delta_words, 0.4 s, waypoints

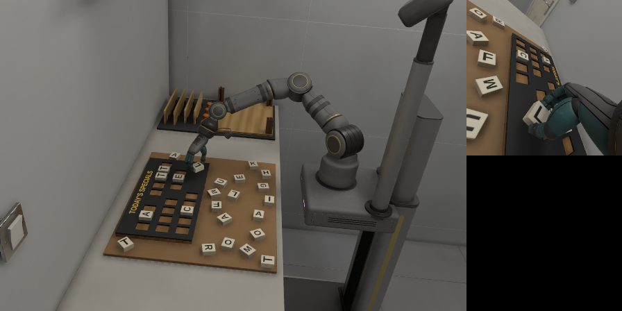R -81 853 1326, 1 100 0, -73 1 -69, 34, tips 13 14 105, 17 61 105, 3 61 106. Base. Camera 939, 3 52 86, 100 -6 0

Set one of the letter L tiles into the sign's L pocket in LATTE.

R left 96 down 9 near 70 cw 33 tipleft 1 close 15t501522494i500484496m500491497 B500500500
